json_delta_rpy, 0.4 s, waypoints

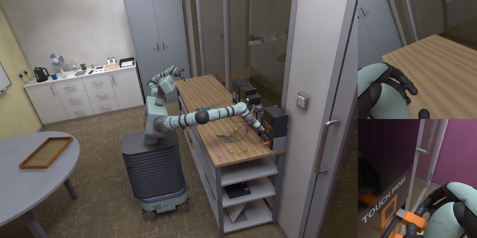R 762 -442 135, 56 0 -83, 0 -100 0, 4, tips 16 27 92, 15 49 92, 5 38 52. L 423 481 242, 52 -5 -85, -10 -100 0, 15, tips 14 -20 91, 14 -59 92, 6 -36 62. Base. Camera 114 -1619 1013, 8 87 -49, 98 -16 -13

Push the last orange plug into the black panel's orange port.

{"right": {"position": {"x": 8.5, "y": -1.6, "z": 1.1}, "rotation": {"roll": -0.1, "pitch": 1.1, "yaw": 4.4}, "grip": 0.00, "thumb": {"thumb_x": 1.1, "thumb_y": 17.6, "thumb_z": -9.8}, "index": {"index_x": 3.8, "index_y": -17.7, "index_z": -12.9}, "middle": {"middle_x": 0.0, "middle_y": -0.1, "middle_z": 0.1}}, "left": {"position": {"x": 0.1, "y": 0.1, "z": -0.1}, "thumb": {"thumb_x": 0.1, "thumb_y": 0.1, "thumb_z": 0.0}, "index": {"index_x": 0.2, "index_y": 0.0, "index_z": 0.0}, "middle": {"middle_x": 0.0, "middle_y": -0.1, "middle_z": -0.6}}, "base": {"forward": 0.0, "left": 0.2, "turn_left": 0.0}}
